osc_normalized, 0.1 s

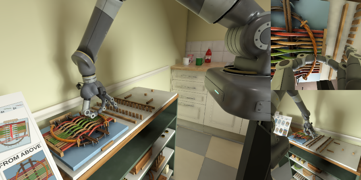R 633 -75 63, -4 -10 -99, -38 -92 11, 3, tips 0 -16 158, 30 100 175, 0 11 160, -30 100 174. Base. Camera 309 518 390, 20 -93 -31, -98 -20 -4

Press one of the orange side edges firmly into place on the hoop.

[0.000, 0.000, 0.000, 0.000, 0.000, 0.000, 1.00, 0.000, 0.000, 0.000, 0.000, 0.000, 0.000, 0.000, 0.000, 0.000, 0.000, 0.000, 0.000, 0.000, 0.000, 0.000]
